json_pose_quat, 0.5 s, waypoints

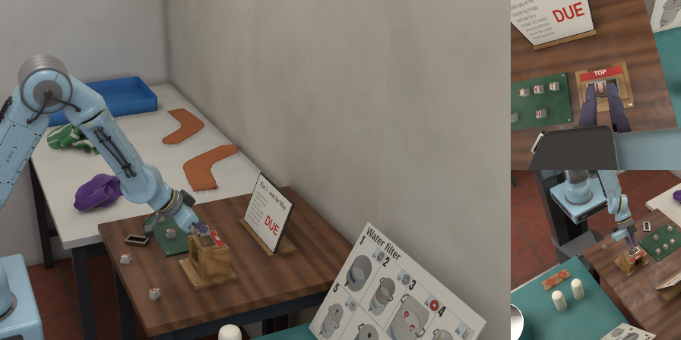R 586 -37 134, 70 -2 -71, -2 -100 1, 15. Base. Camera 96 -1497 991, 36 83 -42, 91 -41 -1
{"arm": {"position": [0.586, -0.037, 0.134], "rotation": [0.007, 0.926, -0.010, 0.378], "gripper": 0.015}, "base": [0.000, 0.000, 0.000]}

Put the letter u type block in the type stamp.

{"arm": {"position": [0.588, -0.038, 0.121], "gripper": 0.005}}
